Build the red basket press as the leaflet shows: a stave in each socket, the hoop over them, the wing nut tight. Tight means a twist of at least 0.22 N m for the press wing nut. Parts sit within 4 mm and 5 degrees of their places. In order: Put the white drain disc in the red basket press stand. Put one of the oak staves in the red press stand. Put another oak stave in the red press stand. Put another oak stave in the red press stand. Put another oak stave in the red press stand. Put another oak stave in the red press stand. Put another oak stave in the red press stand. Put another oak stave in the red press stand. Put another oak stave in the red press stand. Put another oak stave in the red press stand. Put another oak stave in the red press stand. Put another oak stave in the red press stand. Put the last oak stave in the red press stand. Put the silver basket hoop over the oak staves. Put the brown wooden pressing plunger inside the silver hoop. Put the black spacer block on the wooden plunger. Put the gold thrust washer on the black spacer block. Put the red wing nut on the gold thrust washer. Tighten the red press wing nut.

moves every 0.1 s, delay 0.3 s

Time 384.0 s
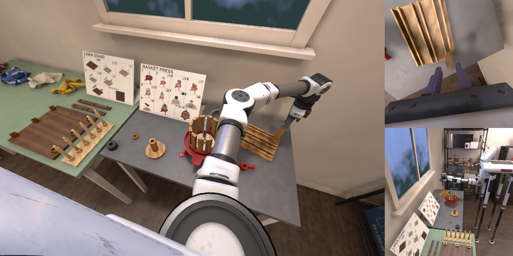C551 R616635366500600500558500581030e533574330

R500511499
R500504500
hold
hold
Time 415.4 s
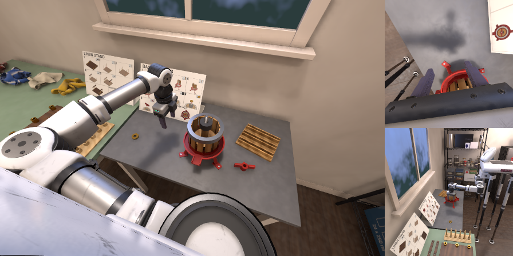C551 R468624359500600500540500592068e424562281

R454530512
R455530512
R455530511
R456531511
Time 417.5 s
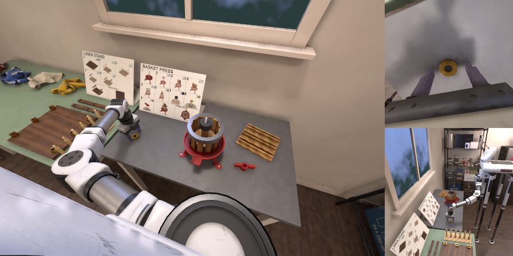C551 R414670372500600500540500592068e426589285

R500500500500500500460
R500500500500500500460
R500500500500500500464
hold
hold
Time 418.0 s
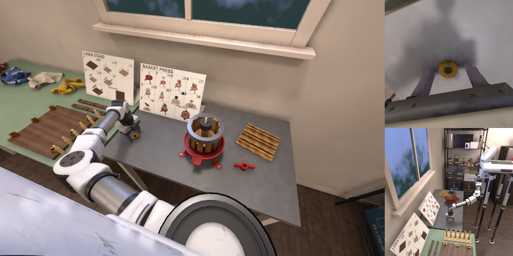C551 R414671372500600500539500592061e426590285

R501497499
R505486498
R512473497
R523464494
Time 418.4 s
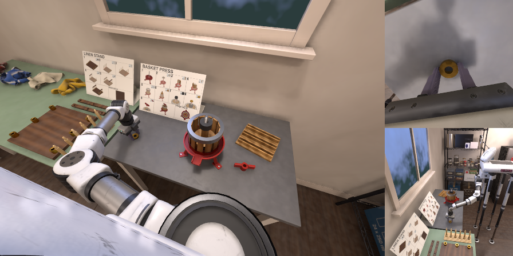C551 R414671372500600500539500592039e426590285

R534462492
R541463490e493482487
R543464489
R543465489
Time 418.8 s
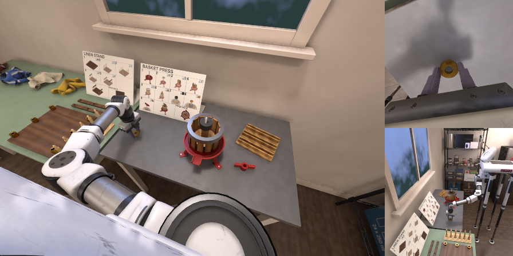C551 R419661371500600500539500592039e424584282

R543465489
R544466489
R544466489
R544466490
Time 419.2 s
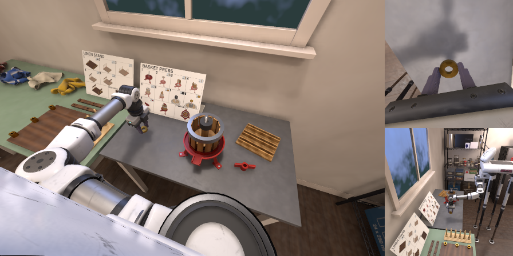C551 R435646366499600500540500592039e421576278

R545466490
R545467489
R545468489
R545468489
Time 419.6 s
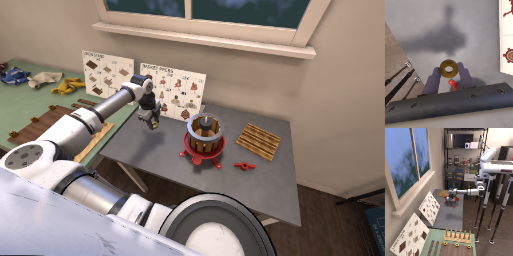C551 R453632362499600500540500592039e422568277

R545468489
R546469489
R546470489
R546471489
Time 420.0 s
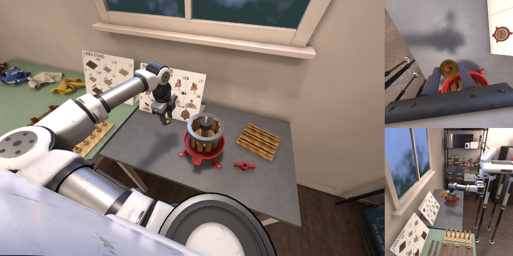C551 R472619358500600500540500592039e424560281

R547472488
R548474488
R547478489
R539489491
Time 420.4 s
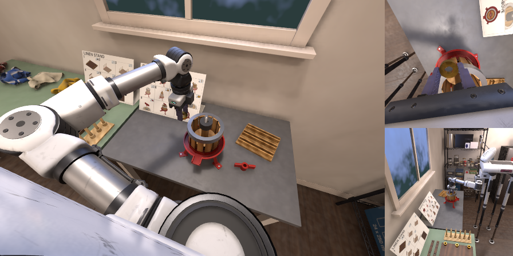C551 R491606354500600500540500592039e429552287

R528499493
R515502496
hold
hold
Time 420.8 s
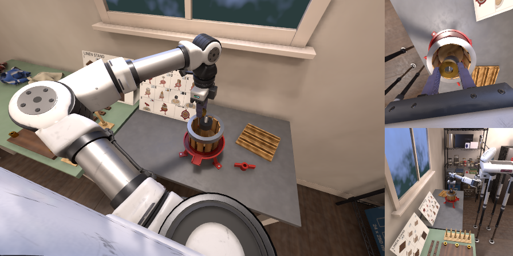C551 R509598349499600500540500592039e437546295

hold
R500506500
R500512499
R501517499
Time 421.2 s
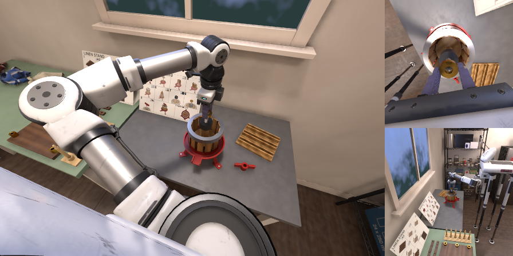C551 R513598348500600500540500592039e439545297

R500518500
R500518500
R500516500500500500515
R500510500
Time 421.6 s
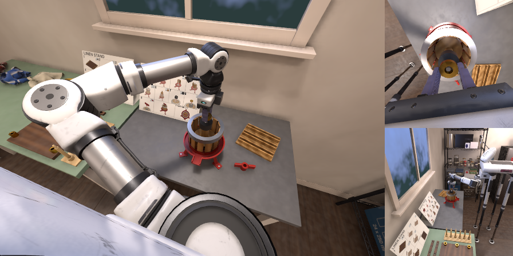C551 R513605348500600500540500592039e438548298

hold
hold
R500498500
R501489500
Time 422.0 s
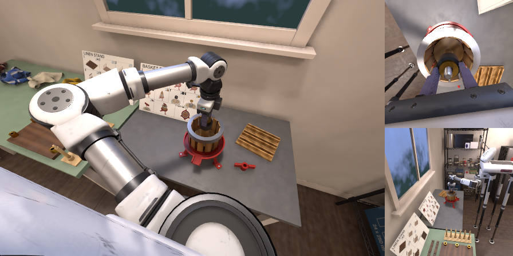C551 R513609348500600500540500592051e438550298

R503480499
R512483494
R523493489500499500506
R535507483500496500500
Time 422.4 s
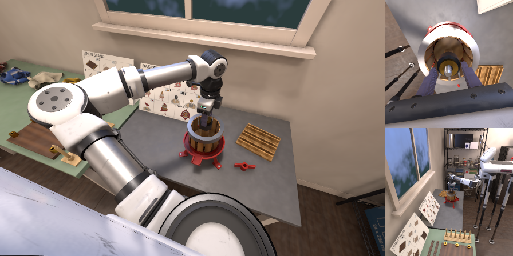C551 R513606348500600500540500592054e438549298

R543517480500494500500
R545525478500493500500
R545528478500493500500
R542532479499493499500
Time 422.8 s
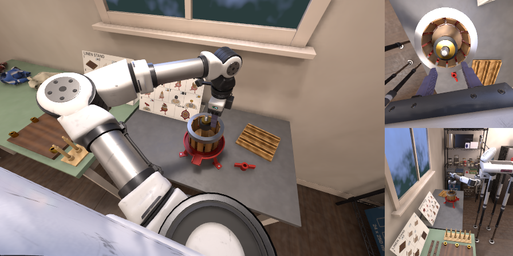C551 R524605343500600500537500593054e442546301

R541534481500493499500
R538538481500493499500
R536540482500494500500
R532543484500494500500
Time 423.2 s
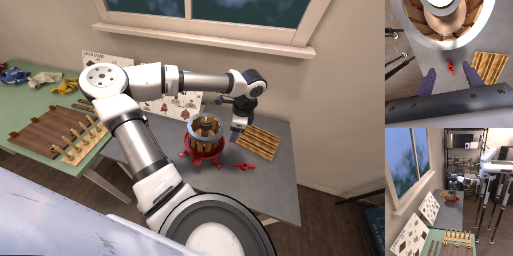C551 R542617335500600500527500596060e453547312

R528546487500493500500
R522550489500493499500
R517550491500494499500
R510543494
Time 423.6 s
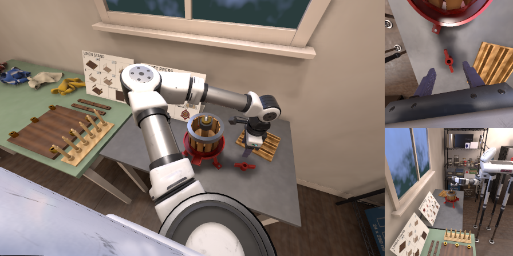C551 R556634328499600500518500598060e468552323

R505532497
R502518499
hold
hold
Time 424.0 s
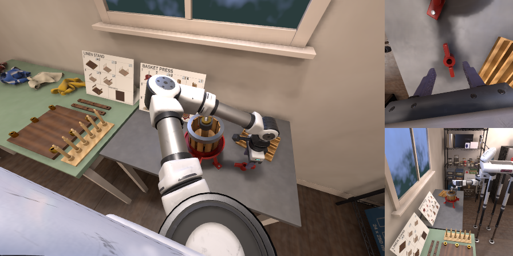C551 R563653325500600500511500599060e477563329

hold
R499500501500499500500
R500501501
R500508500500500500500
R501516500500501500500
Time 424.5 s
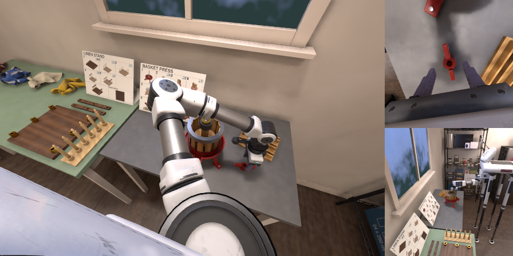C551 R563656325500600500511500599060e479565330

R501521500500501500500
R501521500500501500500e502517502
R501519500e504514502
R501515500500501500500e503511502
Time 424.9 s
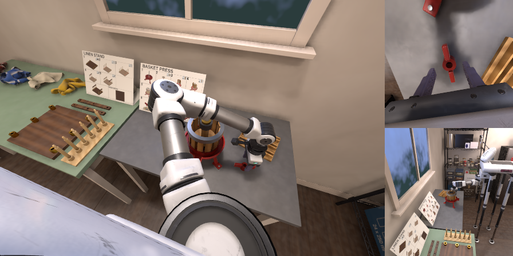C551 R563660325500600500511500599060e479567330

R501509500
hold
hold
R500499500500500500460
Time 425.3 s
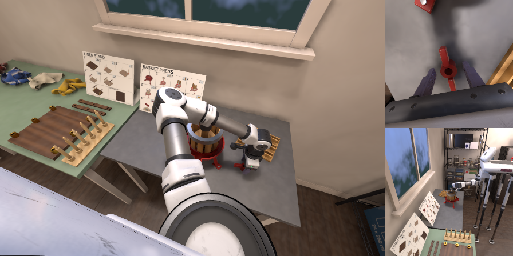C551 R564669325500600500512500599060e481574331

hold
hold
hold
hold
hold
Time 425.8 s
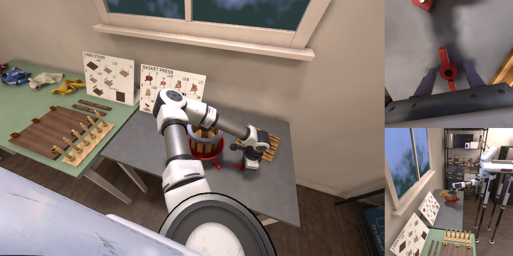C551 R564670325500600500512500599060e481575331

hold
hold
R500497500
R499482500
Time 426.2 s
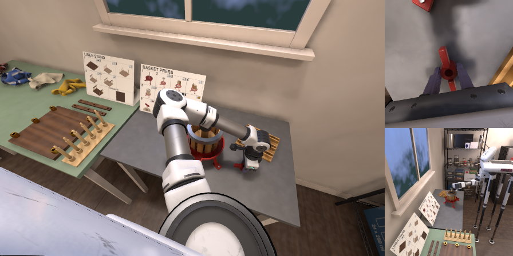C551 R564670325500600500512500599034e481575331

R498463501
R496448503500499500500
R493442504
R489442506500498500500
R485443507
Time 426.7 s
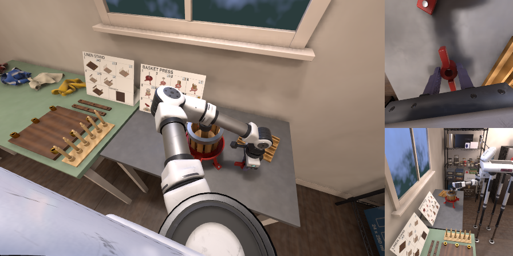C551 R563663325500600500512500599034e479571330

R480445509500498500500
R476447511
R472450514500498500500
R469452516e470483475
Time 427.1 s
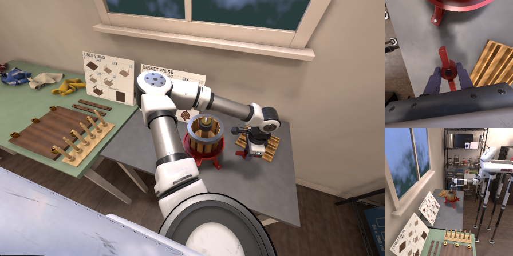C551 R559640327500600500510500599034e471557326

R465455518500498501500e468497477
R462459518500498501500e468508480
R459463520500498500500
R456467522500498500500
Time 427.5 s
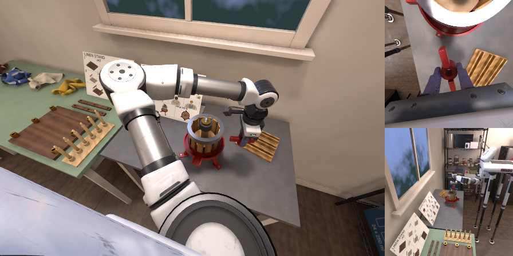C551 R548618332501600500508500600034e459547316

R453472523
R453478522500499501500
R459489519
R469498515500499500500
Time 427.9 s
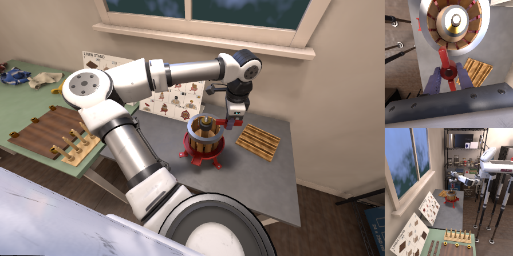C551 R531602340501600500506500600034e447547307

R483502509
R494501503
R500500500
hold
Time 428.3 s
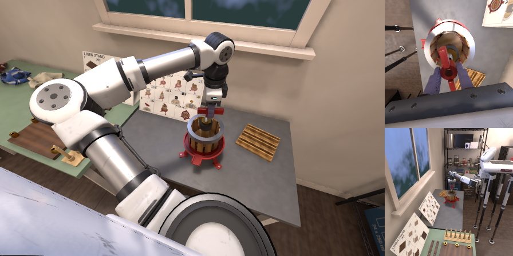C551 R514597347500600500505500600034e439548299

R500501500
R500506500
R501511499
R501513499
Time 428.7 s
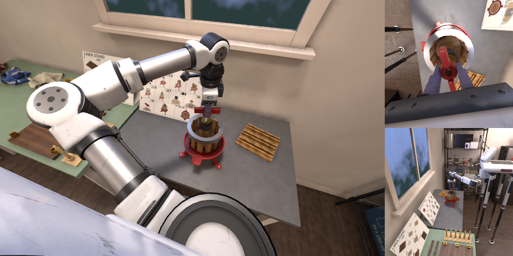C551 R513597348500600500504500600034e438549298

R500511500500503501500
R500507500500521500500
R501503501500541500500
R501503501500552500500
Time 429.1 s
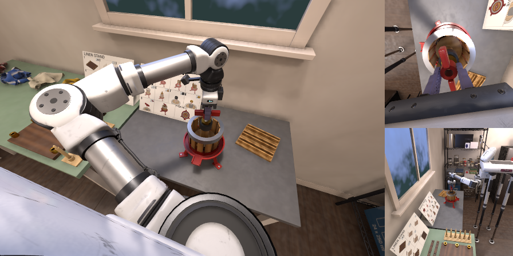C551 R513601348500600500504500600034e438550298

R501503501500555499500
R501503501500555499500
R501503501500555499500e501512504
R501503501500555500500e500500500
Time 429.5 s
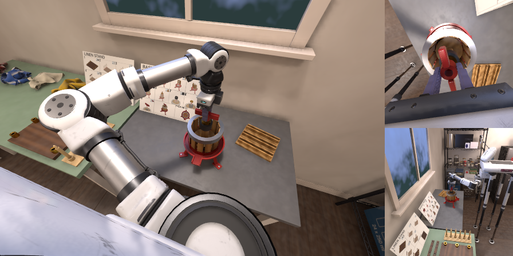C551 R513602348499600500557500582034e437557301

R501503501500555500500
R501503501500555500500
R501503501500552500500
R501503501500534500500
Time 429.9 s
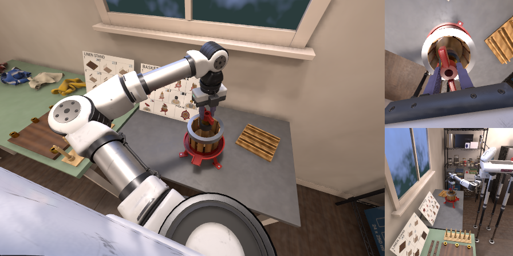C551 R513602348500600500598500520034e437559301

hold
R502503501500503500500
hold
hold
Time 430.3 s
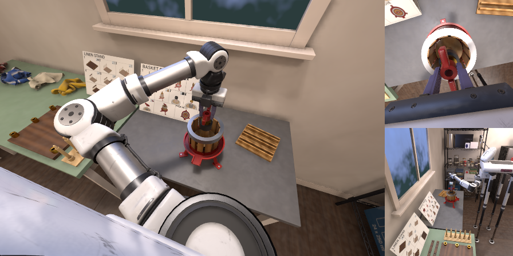C551 R513602348500600500593500463034e437562302

R500500501
hold
hold
hold
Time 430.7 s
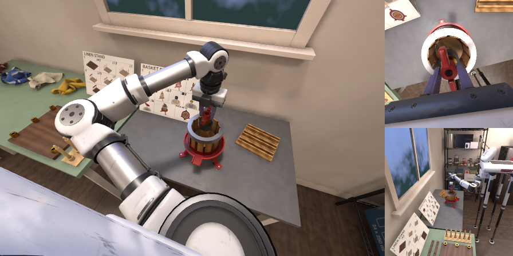C551 R513602348500600500593500462034e437562302

R500499500
hold
hold
hold
R500499500500500500512
R500500500
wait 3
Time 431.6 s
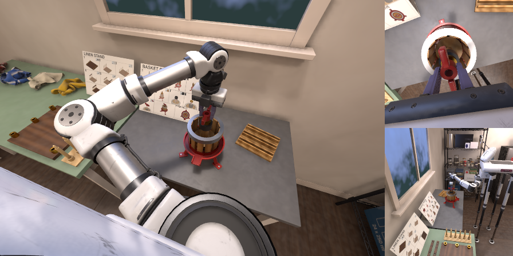C551 R513602348500600500592500462034e437562302

R500493500e500488497
R500481501500500500460e501474494
R498478503500500500460e502476495
R494484506500500500460e500488496
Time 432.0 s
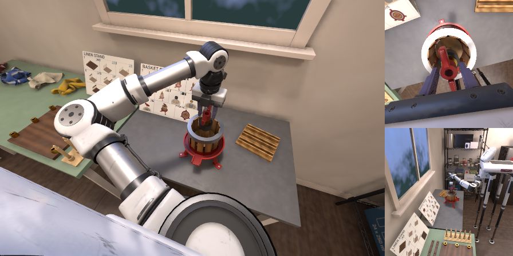C551 R513602348500600500592500462046e437562302

R490494509e498497497
R488498511
R488500510
R488500510500500500462
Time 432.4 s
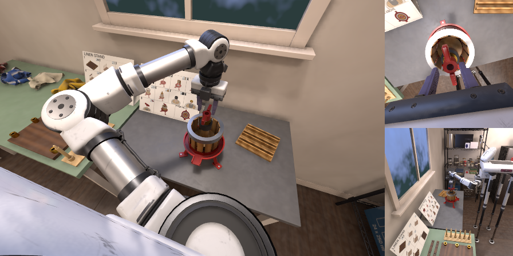C551 R512595349500600500592500462046e438554300

R491500508
hold
R499504500
R500510499
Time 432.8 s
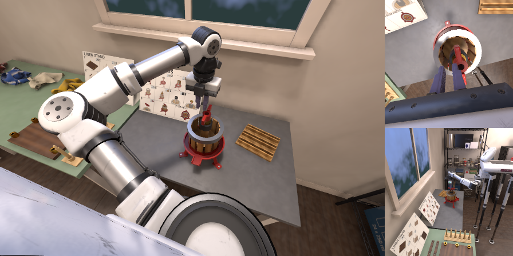C551 R506595354500600500592500462002e437555299

R500514500
R500514500
R501509500
R500504500
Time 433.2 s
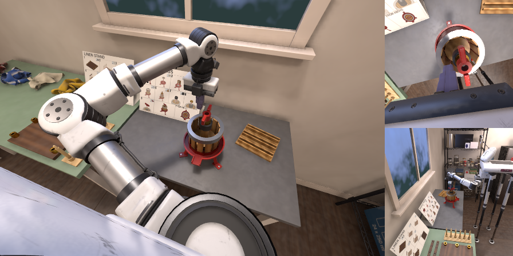C551 R506597354500600500592500462000e436556299

hold
hold
R502500501
R513500506
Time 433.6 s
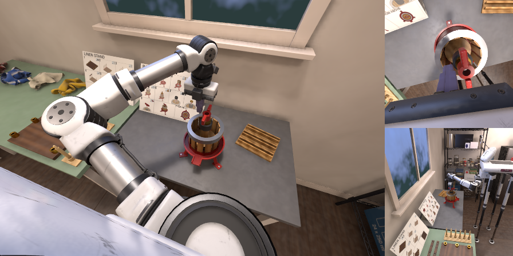C551 R506601354500600500592500462000e436558299

R524500510
R531500504
R531500494
R527500481
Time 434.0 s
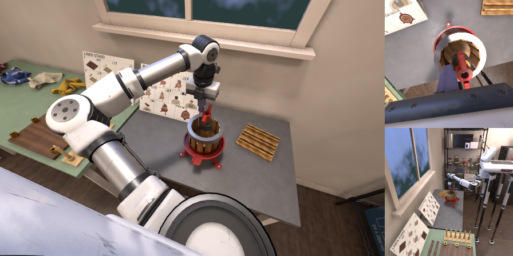C551 R509601356500600500592500462000e437558301

R518501473
R506501468
R494500468
R481500473
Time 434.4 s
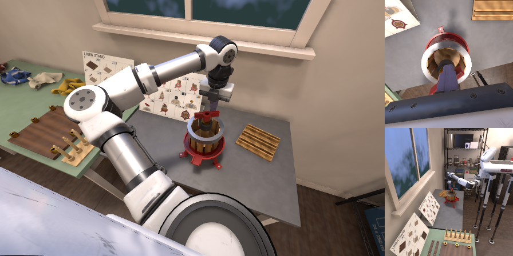C551 R520601352499600500592501462000e443556307

R473500482
R468501495
R468501506
R473501519
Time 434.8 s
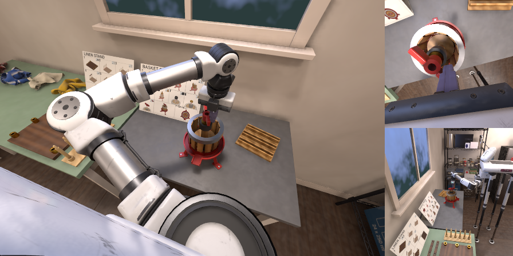C551 R516601340500600501592501462000e438557301

R482500527
R495501532
R506501532
R518501527
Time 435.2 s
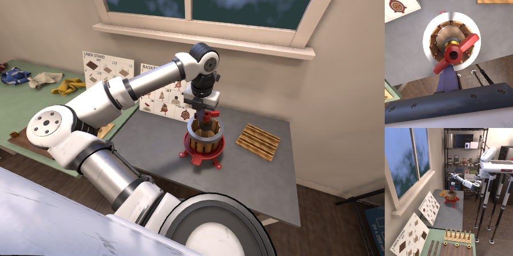C551 R505601344500600500592500462000e432559294

R527500519
R532500505
R532500493
R526501481
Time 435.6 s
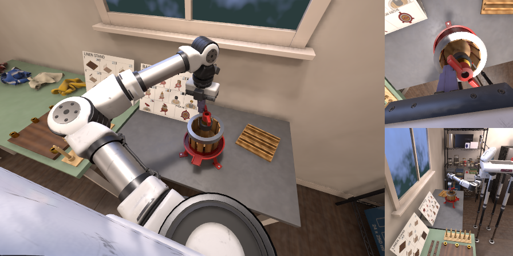C551 R509601356500600499592500462000e437559301

R518500473
R506500468
R494500468
R481501474
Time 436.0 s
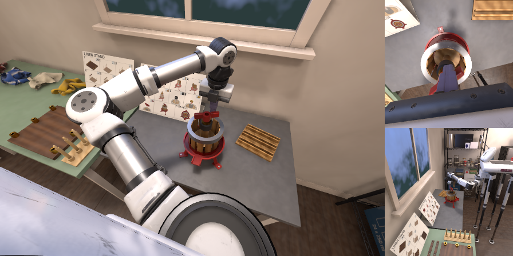C551 R520602352499600500592501462000e443558307

R473500482
R468500494e478504474
R469501506e484504480
R474501519e492503490
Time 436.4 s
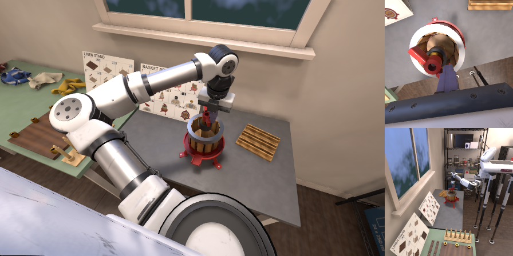C551 R516602341500600500592501462000e438558302

R482501527
R494501532
R506501532
R518500527
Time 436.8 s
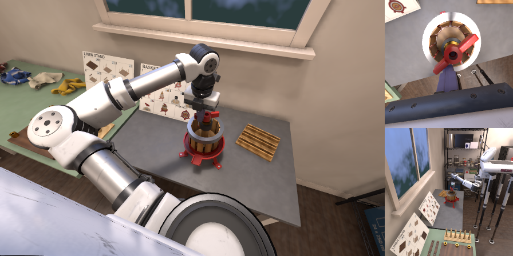C551 R505602344500600500592500462000e432560294

R526500518
R531500505
R532501494
R527501482
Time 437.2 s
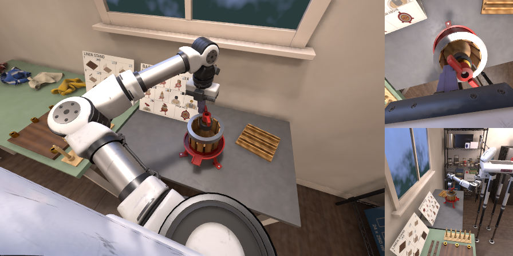C551 R509602356500600499592500462000e437559301

R519500473
R506500468
R494500468
R481500473
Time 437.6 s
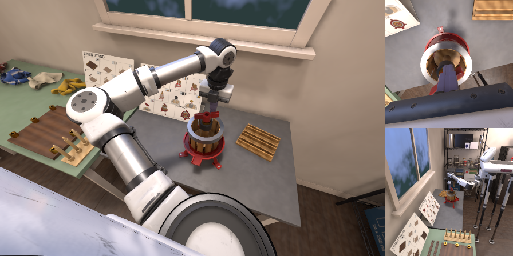C551 R520602352499600500592501462000e443558307

R473500481
R468500494
R469501506
R474501519
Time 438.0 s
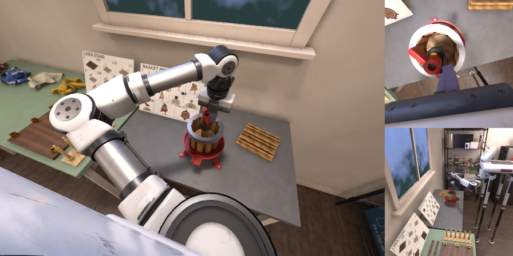C551 R517602340500600500592501462000e438558302

R481501528
R494501532
R506501532
R518500527
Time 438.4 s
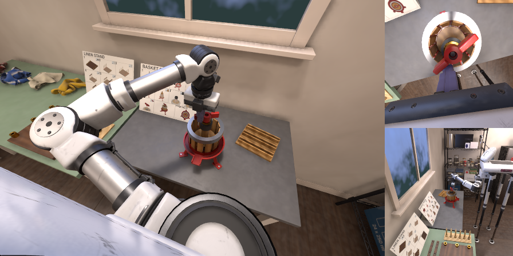C551 R504602346500600500592500462000e432561295

R527501518
R532501505
R532500494
R526500482
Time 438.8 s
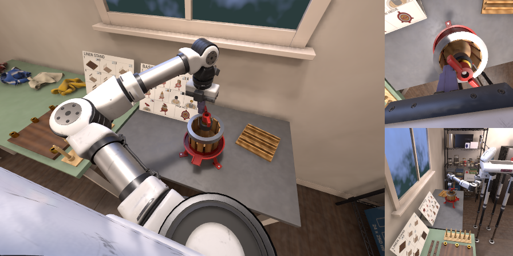C551 R508603356500600499592500462000e437561301

R518500473
R506500468
R494500468
R482501473
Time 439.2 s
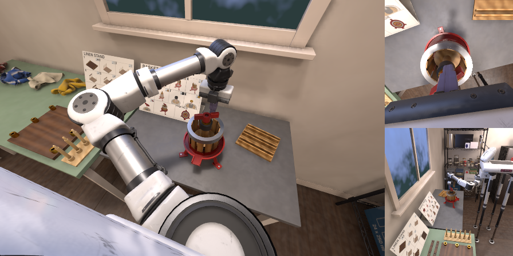C551 R520603352499600500592501462000e443559307

R474501481
R469500494
R468500505
R474500512
